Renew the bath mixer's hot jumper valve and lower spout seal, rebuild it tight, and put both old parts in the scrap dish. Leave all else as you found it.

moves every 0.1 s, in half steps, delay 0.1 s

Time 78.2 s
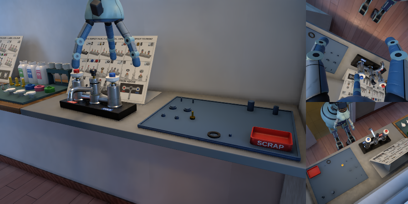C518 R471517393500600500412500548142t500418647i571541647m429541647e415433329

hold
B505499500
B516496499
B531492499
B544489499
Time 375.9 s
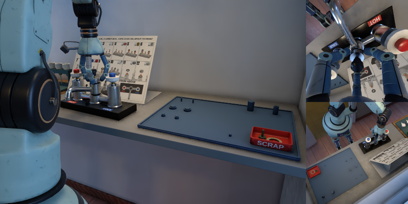C518 R443543457500600500500500600037t500474646i523513646m476514647e445439380

Rt500505500i496498500m504498500
Rt500499500i496498500m504498500
Rt500506498i493496497m507496497
Rt500517492i479488489m521488489
Rt500528485i468482478m532482478
Rt500529483i466481475m534480475
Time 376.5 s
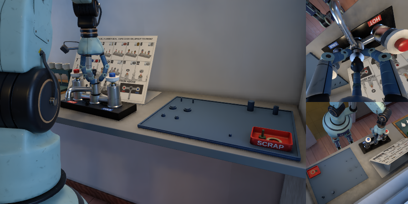C518 R443544457500600500500500600029t500478646i520511646m480512646e445439380

R500498500500510500500
R500498500500526500500i467481475
R500498500500526500500
R499498502500514500500m531478476
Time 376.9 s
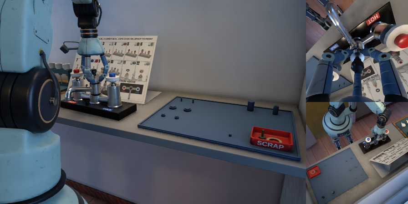C518 R443544457500600500511500599028t500479646i521509646m482513646e445439380

R497498501i464484475m530477476
hold
hold
Rt500515493i480491490m516487490
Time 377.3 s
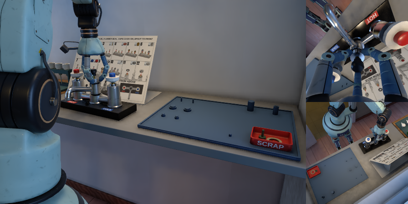C518 R443544457500600500514500599028t500478646i521509646m483513646e445439380

Rt500499500i500499500m501500500
Rt500498500i502501500m499501500
Rt500496500i503502500m497502500
Rt500490500i508506500m491504500
Rt500484500i511508500m485506500
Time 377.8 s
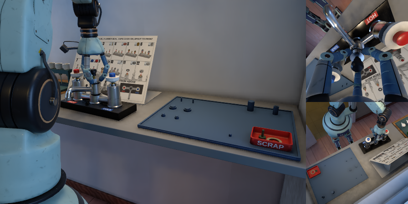C518 R443543457500600500515500599035t500474646i523510646m479515646e445439380

Rt500489500i509507500m487505500
Ri505505500m493502500
hold
Ri500501500m500499500
